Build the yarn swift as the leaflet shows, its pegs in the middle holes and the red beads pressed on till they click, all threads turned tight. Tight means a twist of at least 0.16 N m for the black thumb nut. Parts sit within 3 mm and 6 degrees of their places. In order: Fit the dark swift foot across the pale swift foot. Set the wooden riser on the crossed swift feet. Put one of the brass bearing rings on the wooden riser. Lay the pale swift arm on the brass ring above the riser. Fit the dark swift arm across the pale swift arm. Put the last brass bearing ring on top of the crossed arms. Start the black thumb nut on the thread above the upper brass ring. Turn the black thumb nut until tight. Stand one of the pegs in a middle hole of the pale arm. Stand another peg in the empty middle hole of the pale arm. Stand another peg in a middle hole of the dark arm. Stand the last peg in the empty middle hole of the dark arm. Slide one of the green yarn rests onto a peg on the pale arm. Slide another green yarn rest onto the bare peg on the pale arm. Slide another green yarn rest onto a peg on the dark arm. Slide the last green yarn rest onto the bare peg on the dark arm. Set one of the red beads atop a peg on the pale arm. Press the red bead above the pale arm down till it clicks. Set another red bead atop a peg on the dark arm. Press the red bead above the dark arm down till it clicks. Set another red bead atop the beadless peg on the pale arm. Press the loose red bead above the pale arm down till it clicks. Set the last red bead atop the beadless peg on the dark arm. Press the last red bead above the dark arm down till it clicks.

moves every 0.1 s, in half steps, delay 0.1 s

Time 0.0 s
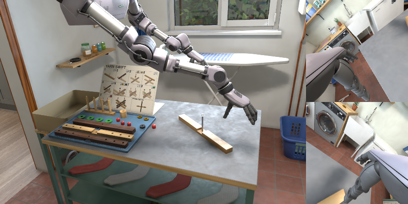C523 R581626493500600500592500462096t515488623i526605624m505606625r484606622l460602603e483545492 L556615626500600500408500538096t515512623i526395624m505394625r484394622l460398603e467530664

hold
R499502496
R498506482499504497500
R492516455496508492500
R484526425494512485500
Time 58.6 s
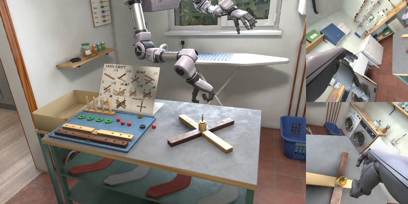C523 R549622530497600500599503514025t515519610i523574612m505543575r489540566l473537559e479566588 L631558647532591473474536590096t515512623i526395624m505394625r484394622l460398603e586523760

Rt500474510i502523508m500555544r497544552l496525546
Rt500480502i502516500m500553526r495561539l489555538
Ri501507499m500534508r496549515l488557515
Rt500496499m500516499r498526500
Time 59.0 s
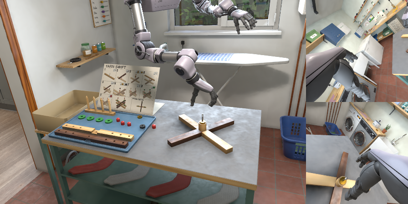C523 R549622530497600500599503514089t515492624i526602625m505590626r486578622l469563608e479566588 L631558647532591473474536590096t515512623i526395624m505394625r484394622l460398603e586523760

Rm500508499r499512498l497513495
Rl498507496
hold
hold
hold
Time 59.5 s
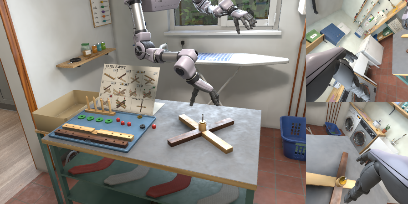C523 R549622530497600500599503514096t515488623i526606624m505606625r484606622l461599605e479566588 L631558647532591473474536590096t515512623i526395624m505394625r484394622l460398603e586523760

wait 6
B500493500
B499479501
B498462501
B497450501
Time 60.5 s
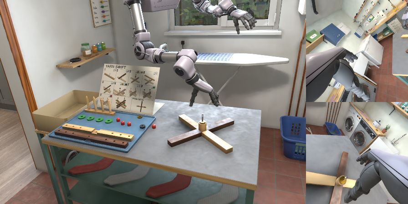C523 R547623528497600500599503514096t515488623i526606624m505606625r484606622l461599605e477566585 L629557645532591473474536590096t515512623i526395624m505394625r484394622l460398603e584523758

B496443501
B496444502
B497450502
R502500501 B498460501
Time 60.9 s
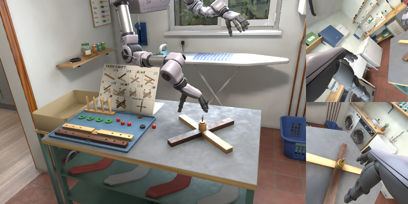C523 R531622513497600500599503514096t515488623i526606624m505606625r484606622l461599605e461566570 L613558630532591473474536589096t515512623i526395624m505394625r484394622l460398603e568523743

B499475500
hold
hold
hold
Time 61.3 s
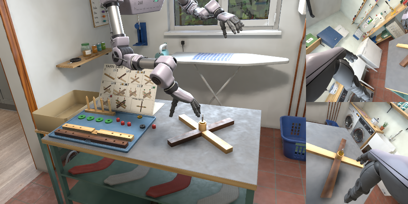C523 R523622504497600500599503514096t515488623i526606624m505606625r484606622l461599605e453566562 L604558622532591473474536589096t515512623i526395624m505394625r484394622l460398603e559523735

hold
hold
hold
hold
hold
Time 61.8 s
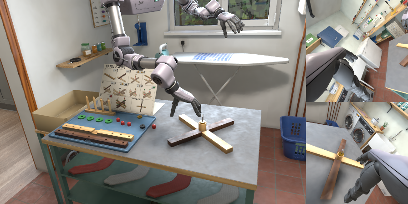C523 R523622505497600500599503514096t515488623i526606624m505606625r484606622l461599605e453566563 L605558622532591473474536589096t515512623i526395624m505394625r484394622l460398603e559523735

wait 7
R478504507500494500500t500508501i500497501m500496500r500497500l501496502
R452510515500488500500t500511501i499494501m500493500r501493500l501494503
R422518524500480500500t500513501i499491501m500490500r501491500l502492503
R407520529501474498500t500511500i499490500m500490500r501490500l502492503
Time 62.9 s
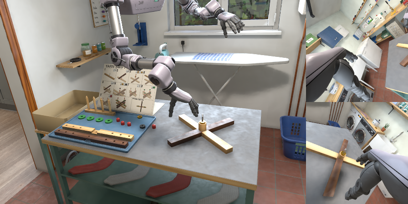C523 R519623506497600499598503518091t515496624i526602625m505602625r484602622l462595607e449566563 L605558622532591473474536589096t515512623i526395624m505394625r484394622l460398603e559523735

R396522532501472498500t500511500i499490500m500490500r501490500l502492502
R393522533502472501500t500511500i499490500m500490500r501490500l502491501
R398522532502472501500i499490500m500489500r501490500l502491500
R393524533503470499500t500506500i499490500m500489500r501490500l501497500
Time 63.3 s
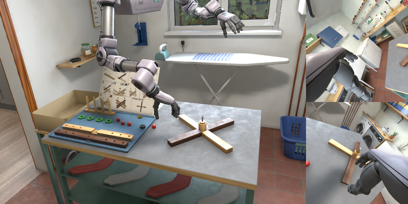C523 R499628513498600499593503536064t515510624i524589626m505589625r485589622l464584610e430565564 L605558622532591473474536589096t515512623i526395624m505394625r484394622l460398603e559523735

R393524533501470498500i500495500m500495500r500495500l501497500
R393522533500470500500t500503500i500495500m500495500r500495500l501497500
R398522532502472501500t500504500m500499500r500496500
R393522533502472501500t501519497i499489499m500494499
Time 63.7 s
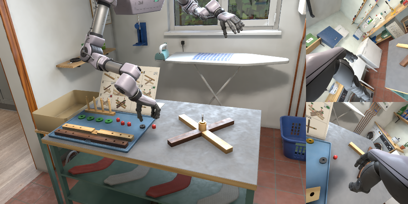C523 R477632519499600498583502555049t515516624i523579626m505579625r486580622l465578610e411560564 L605558622532591473474536589096t515512623i526395624m505394625r484394622l460398603e559523735

R393522533503472499500t500501500i500498500m500499500
R393522533503470499500
R394524531502470501500t500491501
R393524533500470500500
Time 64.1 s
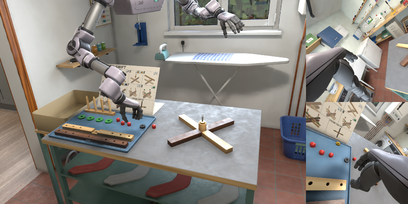C523 R455637526499600499570501571039t515521624i523575626m505576625r487577622l466577610e396552563 L605558622532591473474536589096t515512623i526395624m505394625r484394622l460398603e559523735

R393522535500472500500i500501500
R396520532502472501500
R398522531502472501500
R403522530502474501500
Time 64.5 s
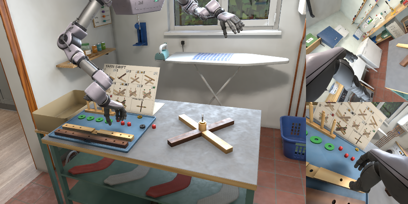C523 R433641533500600500554501584044t515518624i523576626m505577625r487577622l466577610e387544563 L605558622532591473474536589096t515512623i526395624m505394625r484394622l460398603e559523735

R419518527500478500500
R443512518500484500500
R469506510
hold
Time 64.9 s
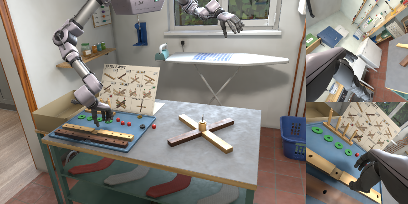C523 R416645539500600500540500592044t515518624i523576626m505577625r487577622l466577610e383540564 L605558622532591473474536589096t515512623i526395624m505394625r484394622l460398603e559523735

hold
hold
R500500500500498500500
hold
R500500500500500500500
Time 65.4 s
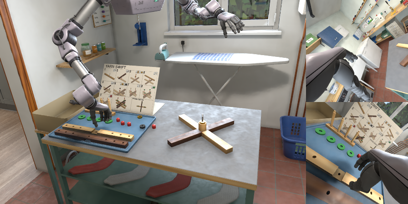C523 R415645539500600500538500592044t515518624i523576626m505577625r487577622l466577610e382540565 L605558622532591473474536589096t515512623i526395624m505394625r484394622l460398603e559523735

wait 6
R499500502
hold
hold
hold
R500520500
R500540500
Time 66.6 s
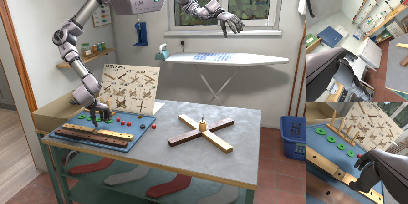C523 R415645539500600500538500592044t515518624i523576626m505577625r487577622l466577610e382540565 L605558622532591473474536589096t515512623i526395624m505394625r484394622l460398603e559523735

R502552501
R500552500
R500544500
R502532501
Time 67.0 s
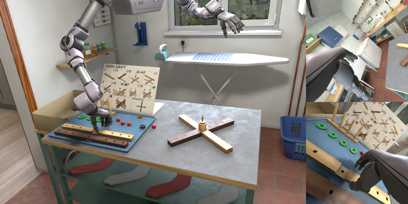C523 R414655539500600500539500592044t515518624i523576626m505577625r487577622l466577610e390549567 L605558622532591473474536589096t515512623i526395624m505394625r484394622l460398603e559523735

R500518500
hold
hold
hold
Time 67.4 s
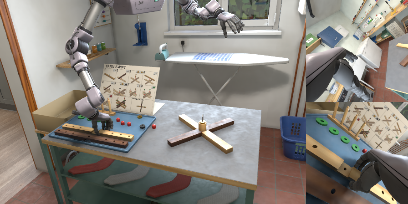C523 R415659539500600500538500592044t515518624i523576626m505577625r487577622l466577610e395552567 L605558622532591473474536589096t515512623i526395624m505394625r484394622l460398603e559523735

Rt500502500i500498500m500499500r500498500l500499500
Rt500505500i499494500m500495500r500495500l501496500
Rr500495500
Rt500504500i499494500m500495500r500495500l501496500
Rt500504500i500499500m500495500r500495500l501496500
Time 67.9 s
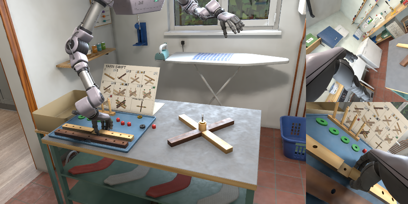C523 R415659539500600500538500592035t515522624i523571626m505572625r487572622l466573610e395552567 L605558622532591473474536589096t515512623i526395624m505394625r484394622l460398603e559523735

Rt500499500m500495500r500495500l501496500
Rt500508498i499493498m500498499l501495500
Rt502530490i499482495m500494497r500496499l501495500
Rt505547478i498475491m500489496r500494498
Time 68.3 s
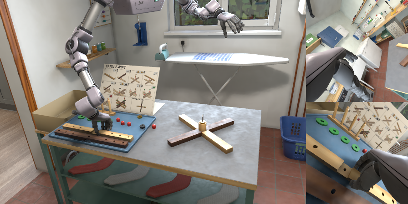C523 R415659539500600500538500592033t515521624i522569625m505569625r487568622l467568610e395552567 L605558622532591473474536589096t515512623i526395624m505394625r484394622l460398603e559523735

Rt507551473i498472489m500487495r501492498
R502496501i498470489m500486495
R500476500i498470488m500485495r501491497l500499500
R503454499t507549474
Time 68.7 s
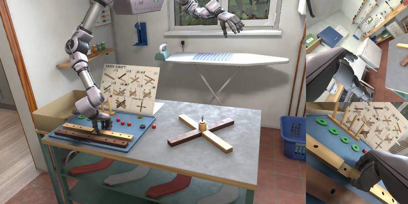C523 R415659539500600500538500592029t515525624i522569626m505570625r487569622l468565610e394552567 L605558622532591473474536589096t515512623i526395624m505394625r484394622l460398603e559523735

R512438496500502500500
R533434497500506500500
R566446493500510500500
R594460490502514501500
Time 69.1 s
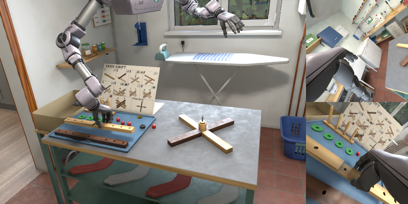C523 R418648539500600500540500592029t515525624i522569626m505569625r487569622l468564610e385544566 L605558622532591473474536589096t515512623i526395624m505394625r484394622l460398603e559523735

R612468488503516499500r501492498
R613468486500516500500
R609468485500516500500
R613468486500516500500
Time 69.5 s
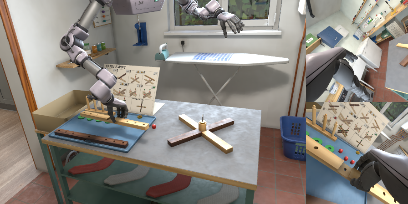C523 R441640536500600500551500586029t515525624i522569626m505569625r487569622l468564610e389547566 L605558622532591473474536589096t515512623i526395624m505394625r484394622l460398603e559523735

R613468486500516500500
R611468485500516500500
R611468485501516498500
R611468485501516498500
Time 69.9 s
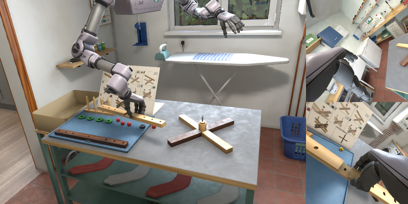C523 R465633533500600500560500580029t515525624i522569626m505569625r487569622l468564610e401556568 L605558622533591473474536589096t515512623i526395624m505394625r484394622l460398603e559523735

R613468486500516500500
R615468487500516500500
R613472486500516500500
R613476486500516500500
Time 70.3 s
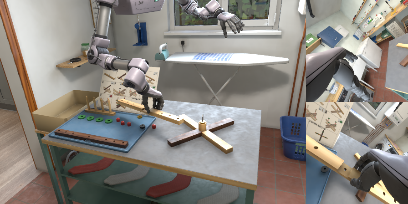C523 R488627530500600500569500572029t515525624i522569626m505569625r487569622l468564610e419565570 L605558622533591473474536589096t515512623i526395624m505394625r484394622l460398603e559523735

R615482485500516500500
R617490487500516500500
R615496487500516500500
R617498485500516500500
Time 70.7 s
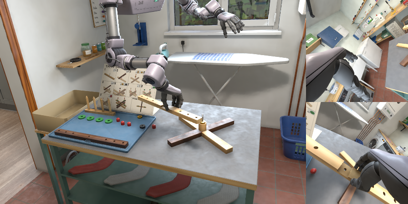C523 R512624528500600500577500564029t515525624i522569626m505569625r487569622l468564610e442568571 L605558622533591473474536589096t515512623i526395624m505394625r484394622l460398603e559523735

R615500485498516499500
R617502485498518499500
R610508487500516500500
R608512487500516500500
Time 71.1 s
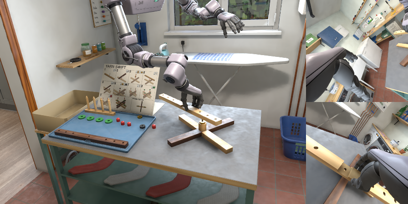C523 R535625525500600500584500554029t515525624i522569626m505569625r487569622l468564610e464565570 L605558622533591473474536589096t515512623i526395624m505394625r484394622l460398603e559523735

R589514488498512499500
R562512492498510499500
R529508495
hold
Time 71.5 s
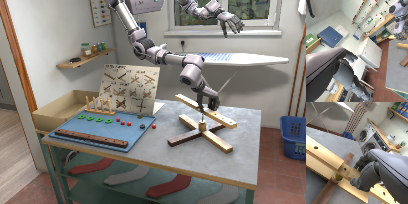C523 R552627523499600500588500547029t515525624i522569626m505569625r487569622l468564610e480559566 L605558622532591473474536589096t515512623i526395624m505394625r484394622l460398603e559523735

hold
R498500499
hold
hold
hold
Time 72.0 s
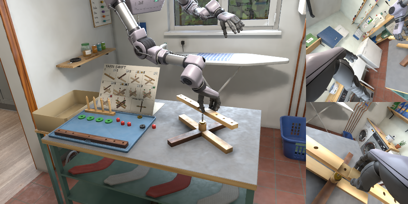C523 R553628523500600500588500547029t515525624i522569626m505569625r487569622l468564610e481558565 L605558622532591473474536589096t515512623i526395624m505394625r484394622l460398603e559523735

R501508498506498500500
R503518499510496501500
R501520496
R502518501504500501500
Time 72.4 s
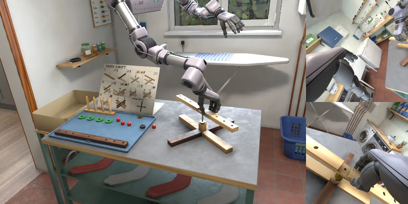C523 R553630522499600504587499549029t515525624i522569626m505569625r487569622l468564610e482556562 L605558622532591473474536589096t515512623i526395624m505394625r484394622l460398603e559523735

R499520502502500501500
R500518500
hold
hold
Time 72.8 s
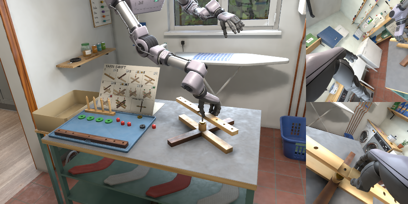C523 R553634523499600505587499549029t515525624i522569626m505569625r487569622l468564610e484555560 L605558622532591473474536589096t515512623i526395624m505394625r484394622l460398603e559523735

R501498498
Rt508549474i497469487m500485494
R501500498
R500504500
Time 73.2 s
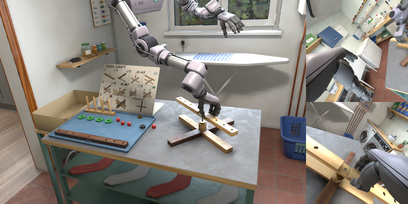C523 R553634523499600505587499549029t515525624i522569626m505569625r487569622l468564610e484554560 L605558622532591473474536589096t515512623i526395624m505394625r484394622l460398603e559523735

R500508500
R500512500
R500512500
hold
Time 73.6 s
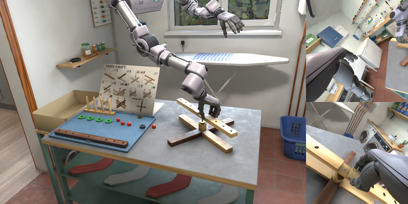C523 R553636523499600505587499549029t516525624i522569626m505569625r487568622l468564610e485554559 L605558622532591473474536589096t515512623i526395624m505394625r484394622l460398603e559523735

R500502500
hold
hold
R500512500
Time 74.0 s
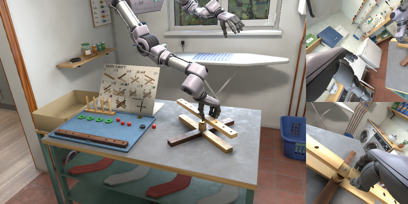C523 R553637523499600505587499549029t516525624i522569626m505569625r487568622l468564610e485553558 L605558622532591473474536589096t515512623i526395624m505394625r484394622l460398603e559523735

R500526500
R503528499
R501520498
R501510498
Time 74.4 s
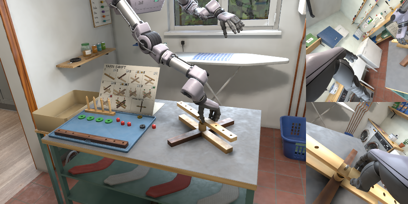C523 R553641523499600505587499549029t516525624i522569626m505569625r487568622l468564610e488550555 L605558622532591473474536589096t515512623i526395624m505394625r484394622l460398603e559523735

R500504500
hold
hold
Rt503527491i499484495m500492497r500496499
Rt500499500i500499500m500499500r500499500
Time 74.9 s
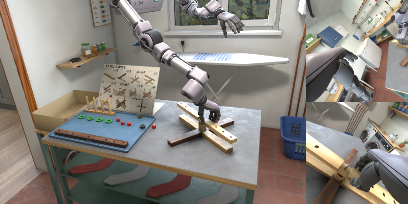C523 R553643522499600505587499549029t516525624i522569626m505569625r487568622l468564610e490547553 L605558622532591473474536589096t515512623i526395624m505394625r484394622l460398603e559523735

Ri500501500m500501500r500501500l500501500
hold
Rt500501500i500501500m500501500r500502500l500502500
Ri500501500m500501500r500502500l500502500
